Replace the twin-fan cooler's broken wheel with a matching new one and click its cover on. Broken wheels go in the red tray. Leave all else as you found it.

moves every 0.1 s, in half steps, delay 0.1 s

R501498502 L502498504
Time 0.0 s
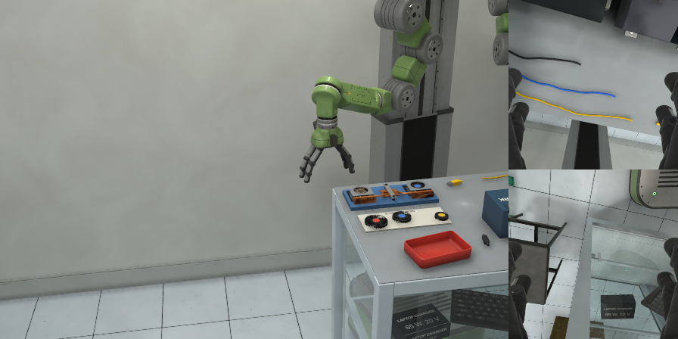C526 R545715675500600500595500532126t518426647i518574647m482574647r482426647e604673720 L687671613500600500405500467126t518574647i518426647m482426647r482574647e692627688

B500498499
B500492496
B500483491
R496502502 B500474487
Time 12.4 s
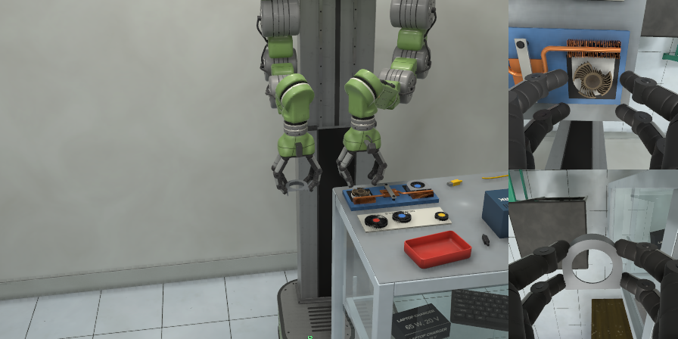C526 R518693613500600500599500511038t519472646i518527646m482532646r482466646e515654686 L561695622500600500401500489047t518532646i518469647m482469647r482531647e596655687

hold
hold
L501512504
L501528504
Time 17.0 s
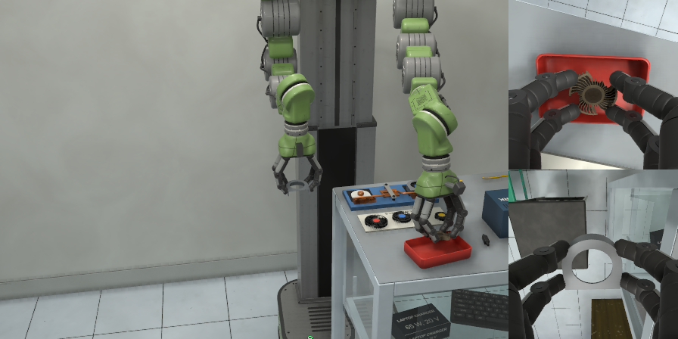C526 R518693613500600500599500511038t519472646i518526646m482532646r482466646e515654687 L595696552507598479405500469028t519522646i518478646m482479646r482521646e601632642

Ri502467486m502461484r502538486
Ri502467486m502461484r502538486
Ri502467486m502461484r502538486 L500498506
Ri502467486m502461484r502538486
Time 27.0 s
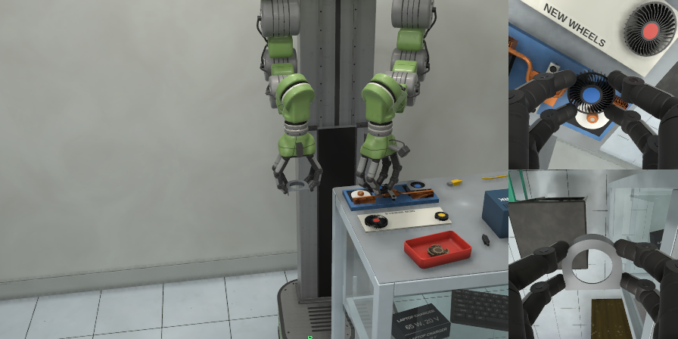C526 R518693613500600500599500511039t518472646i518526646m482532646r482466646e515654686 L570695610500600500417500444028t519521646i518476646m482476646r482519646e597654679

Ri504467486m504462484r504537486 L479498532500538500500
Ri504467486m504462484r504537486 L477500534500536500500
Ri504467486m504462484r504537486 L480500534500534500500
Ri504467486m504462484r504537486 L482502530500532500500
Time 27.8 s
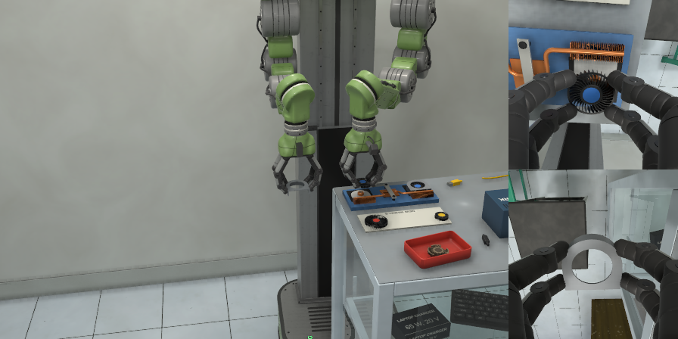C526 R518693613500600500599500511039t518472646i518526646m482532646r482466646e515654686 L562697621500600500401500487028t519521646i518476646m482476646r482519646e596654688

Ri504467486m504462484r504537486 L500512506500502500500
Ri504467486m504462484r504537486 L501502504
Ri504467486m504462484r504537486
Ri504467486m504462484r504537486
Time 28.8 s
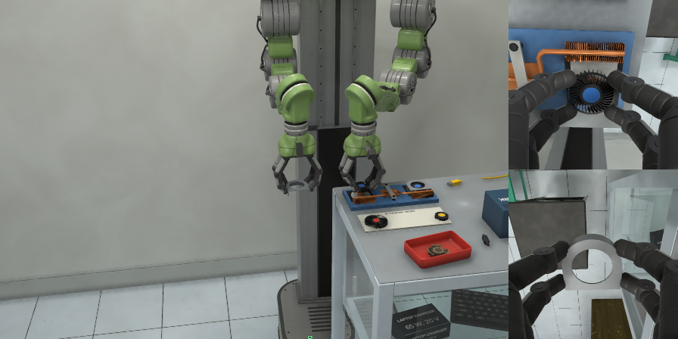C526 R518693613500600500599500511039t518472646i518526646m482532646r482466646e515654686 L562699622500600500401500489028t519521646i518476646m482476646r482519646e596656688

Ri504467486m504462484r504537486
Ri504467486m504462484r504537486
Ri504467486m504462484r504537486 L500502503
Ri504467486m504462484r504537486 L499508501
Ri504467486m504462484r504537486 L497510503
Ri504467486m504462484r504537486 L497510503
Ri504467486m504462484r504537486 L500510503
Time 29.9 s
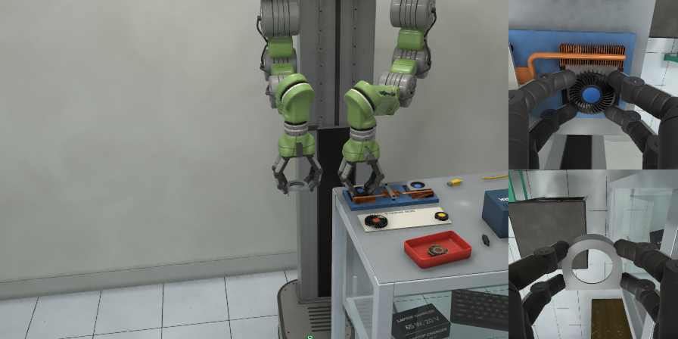C526 R518693613500600500599500511039t518472646i518526646m482532646r482466646e515654686 L561703622500600500401500489028t519521646i518476646m482476646r482519646e596658688

Ri504467486m504462484r504537486
Ri504467486m504462484r504537486
Ri504467486m504462484r504537486
Ri504467486m504462484r504537486 Lt499491497i501513497m501512497r501489497
Ri504467486m504462484r504537486 Lt500497499i500504499m500504499r500496499
Ri504467486m504462484r504537486 Lt500501500i500499500m500499500r500501500
Ri504467486m504462484r504537486 Lt500501500i500499500m500499500r500501500
Ri504467486m504462484r504537486 Lt500502500i500498500m500499500r500502500
Ri504467486m504462484r504537486 Lt500502500i500498500m500498500r500502500
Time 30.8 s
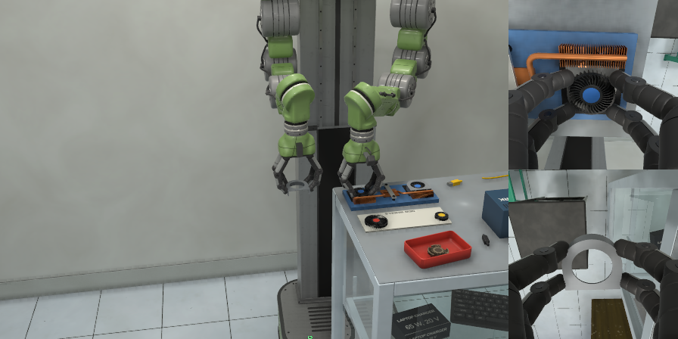C526 R518693613500600500599500511039t518472646i518526646m482532646r482466646e515654686 L561704622500600500401500489032t519522646i518474646m482474646r482521646e596658688

Ri504467486m504462484r504537486 L500500503t500507500i500494500m500494500r500507500
Ri504467486m504462484r504537486 Lt500507500i500493500m500493500r500508500
Ri504467486m504462484r504537486 Li500493500m500496500
Ri504467486m504462484r504537486 Li500498500m500500501
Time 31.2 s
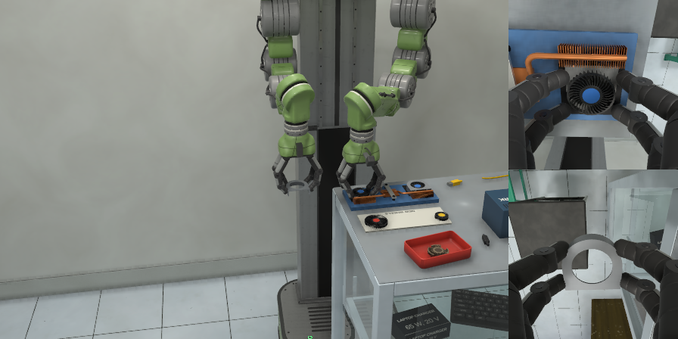C526 R518693613500600500599500511039t518472646i518526646m482532646r482466646e515654686 L561704622500600500401500489044t519529646i518469646m482469646r482528646e596658688

Ri504467486m503462484r504537486 L501496501i500502500m500501500
Ri504467487m503462485r504537486 L501482501
Ri504467487m503462485r504537486 L503466503
Ri504467486m503462484r504537486 L508456503
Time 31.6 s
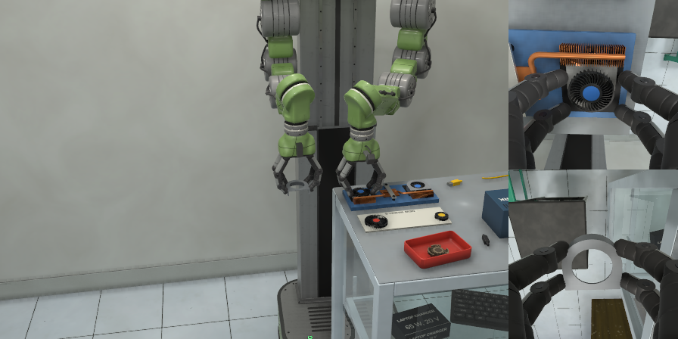C526 R518693613500600500599500511039t518472646i518526646m482532646r482466646e515654686 L561701622500600500401500489045t519530646i518469646m482469647r482530646e596658688

Ri504467486m503462484r504537486 L521456504
Ri504467486m503462484r503537486 L545464503
R506498503i504467487m503462485r503537486 L569478504
R523498506i503467487m503462485r503537486 L589488504
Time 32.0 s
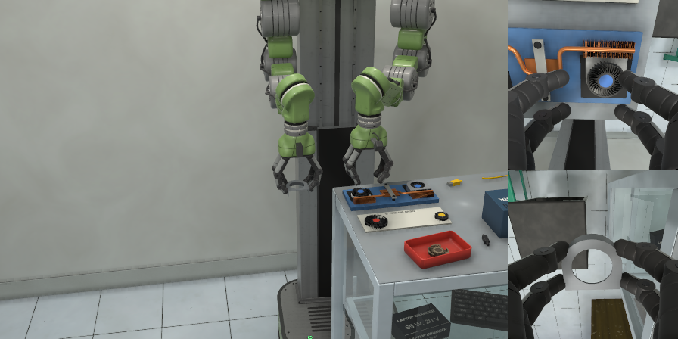C526 R518693613500600500599500511039t518472646i518526646m482532646r482466646e515654686 L566694622500600500401500489045t519530646i518470646m482469646r482530646e598653689

R542498511i503467486m503462484r503537486 L600494504e535504518
R562498514i503467486m503462484r503537486e517498506 L606496504e534512514
R578498516i503467486m503462484r503537486 L603498504500500497500
R589498519i503467486m503462484r503537486 L595498504
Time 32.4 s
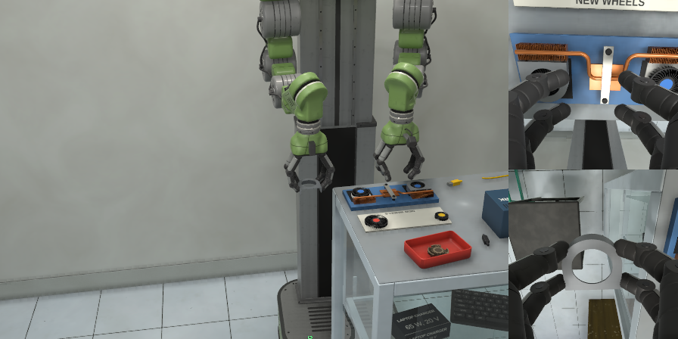C526 R528693615500600500599500511039t518472646i518526646m482532646r482466646e518654687 L588692622499600500401499489045t519530646i518470646m482469646r482530646e605653693

R596500520i503467486m503462484r503537486 L582500503e521504507
R599500520i503467486m503462484r503537486e517504497 L565498503e516506501
R595502519i503467486m503462485r503537486e528498497 L548498503
R582506517i503467486m503462485r503537486e525498497 L525498503
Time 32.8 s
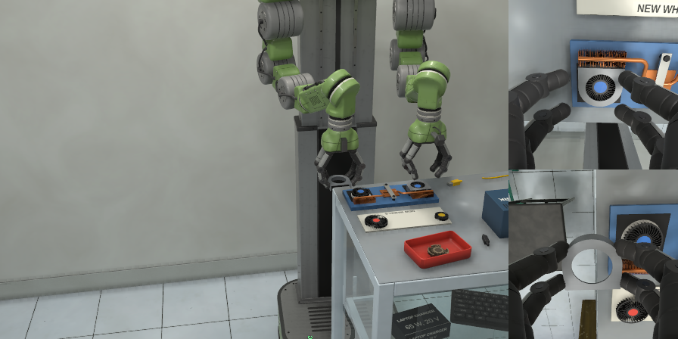C526 R549693619500600500599500511039t518472646i518526646m482532646r482466646e524655688 L605692623500600500401500489045t519530646i518470646m482469646r482530646e610654696

R566514516i503467486m503462484r503537486e521502499
R542520511i503467486m503462484r503537486e513506501
R521522507i503467486m503462484r503537486
R507516504i503467486m503462485r503537486
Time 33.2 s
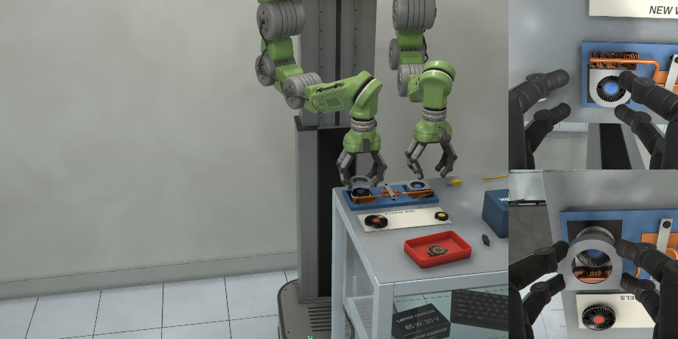C526 R561697621499600500599501511039t518472646i518526646m482532646r482466646e528655687 L607692623500600500401500489045t519530646i518470646m482469646r482530646e611654696

Ri503467486m503462485r503537486
Ri503467486m503462484r503537486
Ri503467486m503462484r503537486
Ri503467486m503462484r503537486
Ri503467486m503462485r503537486
R497500503i503467486m503462485r503537486
R496500501i503467486m503462485r503537486 L497498503
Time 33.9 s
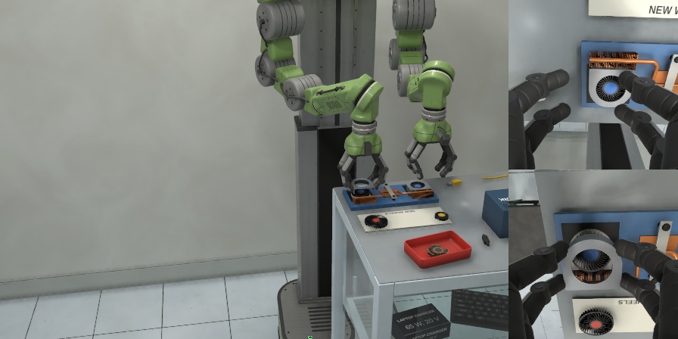C526 R562698621500600500599500511039t518472646i518526646m482532646r482466646e529656687 L607692623500600500401500489045t519530646i518470646m482469646r482530646e611654696

Ri503467486m503462484r503537486
Ri503467486m503462484r503537486
Ri503467486m503462485r503537486
Ri503467486m503462485r503537486
R500502503497500500500i503467486m503462485r503537486
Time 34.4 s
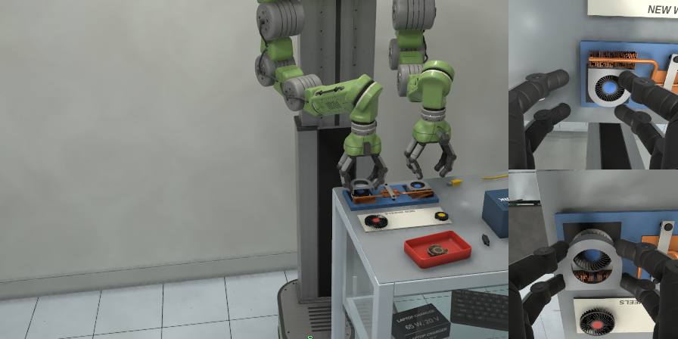C526 R561698621500600500599500511039t518472646i518526646m482532646r482466646e528656687 L606692623500600500401500489045t519530646i518470646m482469646r482530646e611654696

R500506506494502500500i503467486m503462484r503537486
R500512508i503467486m503462484r503537486
R500516506497500500500i503467486m503462485r503537486
R500518503i503467486m503462485r503537486
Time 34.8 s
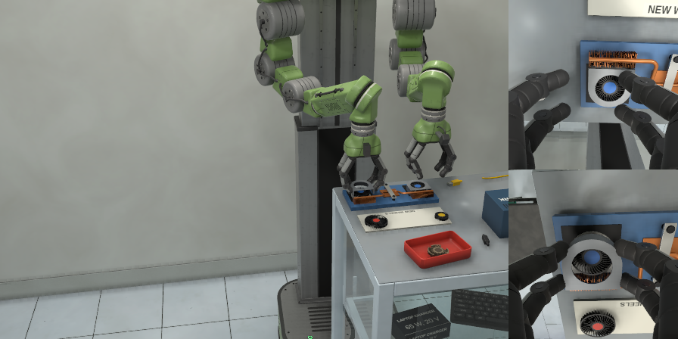C526 R562700622500600498599500510039t518472646i518526646m482532646r482466646e528658689 L606692623500600500401500489045t519530646i518470646m482469646r482530646e611654696

R500516503i503467486m503462485r503537486
R500516503i503467486m503462484r503537486
R500514503i503467486m503462484r503537486
R500514503i503467486m503462484r503538486
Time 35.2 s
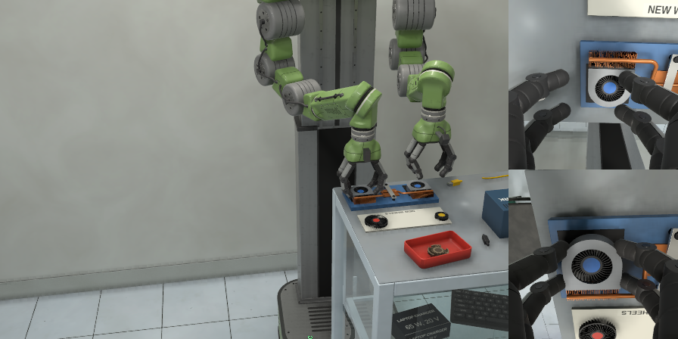C526 R562704622500600497599500510039t518471646i518526646m482532646r482466646e528661690 L606692623500600500401500489045t519530646i518470646m482469646r482530646e611654696

R500520503i503468487m503462485r503538486
R499524501i503468487m503462485r503538486
R499528501t500526491i500467486m500463487r500537488
R499530501
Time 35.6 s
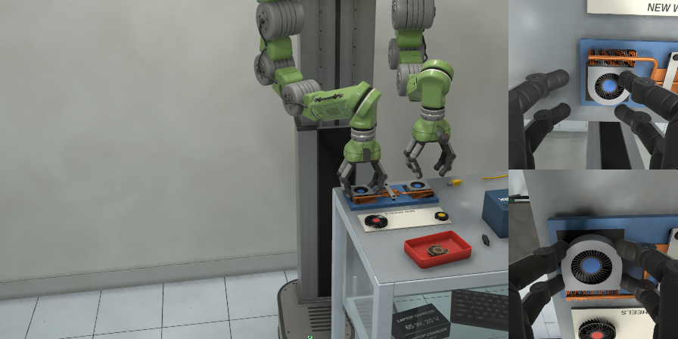C526 R562704622500600496599500510038t518471646i518526645m482532645r482465646e528661689 L606692623500600500401500489045t519530646i518470646m482469646r482530646e611654696

hold
hold
R500516503
R500504503
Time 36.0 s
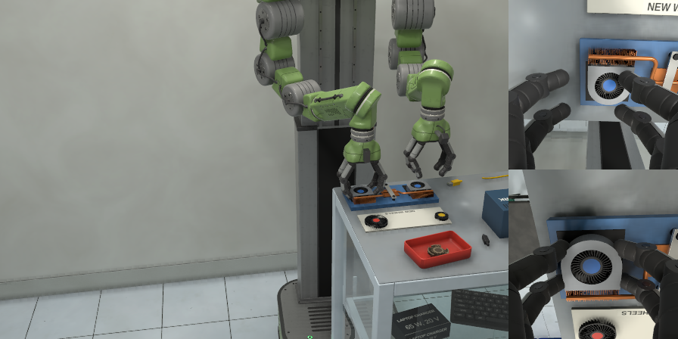C526 R562704622500600496599500511038t519472646i518526645m482532645r482465646e528662689 L606692624500600500401500489045t519530646i518470646m482469646r482530646e611654696

R500500503
R500496503
hold
R500496503
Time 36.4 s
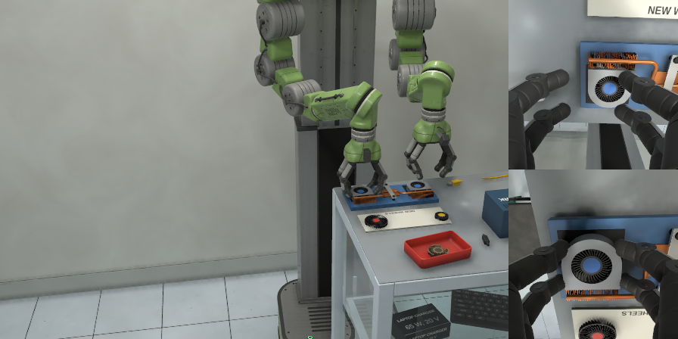C526 R562704622500600497599501511038t519472646i518526645m482532646r482465646e528661690 L606692623500600500401500489045t519530646i518470646m482469646r482530646e611654696

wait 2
Rt500513496i500482494m500480495r500520495
Rt500501500i500499500m500499500r500501500
Rt500499500i500501500m500501500r500499500
Rt500499500i500501500m500501500r500499500
Rt500499500i500501500m500501500r500499500
Rt500498500i500502500m500502500r500498500
Rt499490500i500512500m500509500r500492500
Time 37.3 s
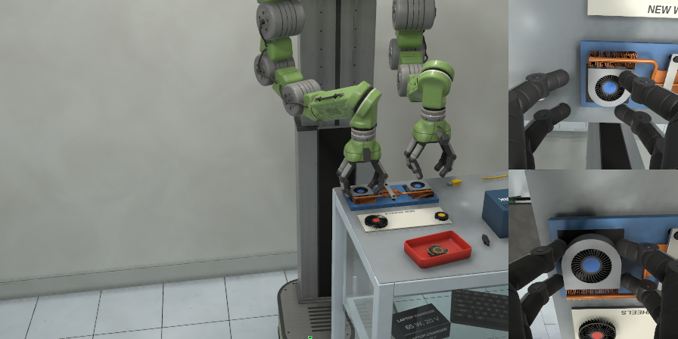C526 R562703622500600497599500511044t519469647i518529646m482534646r482462646e528661690 L606692623500600500401500489045t519530646i518470646m482469646r482530646e611654696

Rt499489499i500512500r500492500
Rt499493500m500505500r500495500
Ri500504500r500500501
R499488501m500499500r500503500
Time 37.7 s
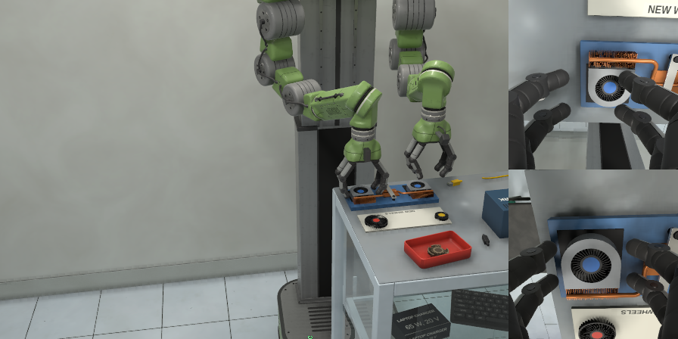C526 R562703622500600497599500510064t518459646i518539646m482542646r482455646e528661690 L606692623500600500401500489045t519530646i518470646m482469646r482530646e611654696

R499468501r500504500
R497448500501500499500
R499432499503500500500
R499428499504500501500
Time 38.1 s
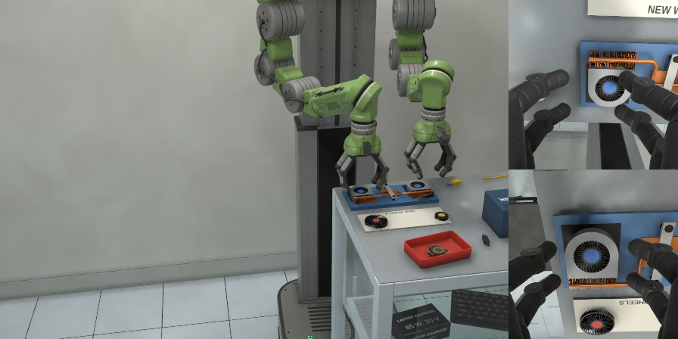C526 R562697621500600498599500510065t518459647i518540646m482541646r482459646e528657689 L606692623500600500401500489045t519530646i518470646m482469646r482530646e611654696

R500436500
R499456501
R499478501
hold
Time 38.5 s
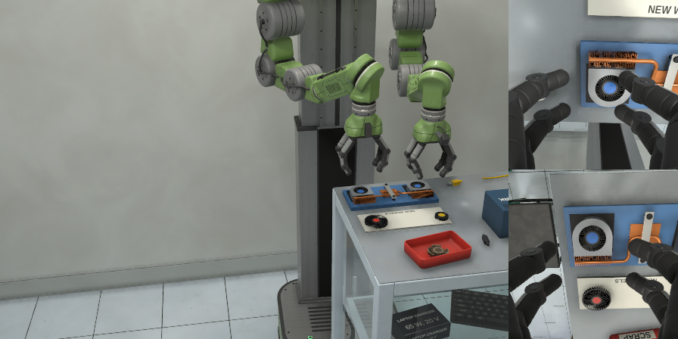C526 R562685621500600499599500511065t518459647i518540646m482541646r482459646e529648686 L606692623500600500401500489045t519530646i518470646m482469646r482530646e611654696

hold
hold
hold
hold
